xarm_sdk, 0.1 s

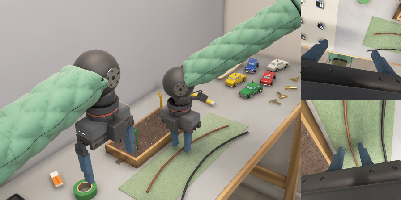R 680 -350 24, -1 0 -100, -100 4 1, 36. L 640 -43 188, 0 0 -100, 0 -100 0, 110. Camera 168 333 670, 59 -64 -50, -76 -64 -7
right.set_servo_cartesian([680.5, -349.7, 23.7, 179.5, 0.0, -92.4])
right.set_gripper_position(277)
left.set_servo_cartesian([640.1, -42.7, 187.8, -179.9, 0.1, 0.1])
left.set_gripper_position(850)

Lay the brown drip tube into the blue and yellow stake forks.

right.set_servo_cartesian([681.4, -349.6, 17.7, 179.4, 0.1, -92.0])
left.set_servo_cartesian([640.1, -42.8, 187.9, -179.8, 0.1, 0.1])
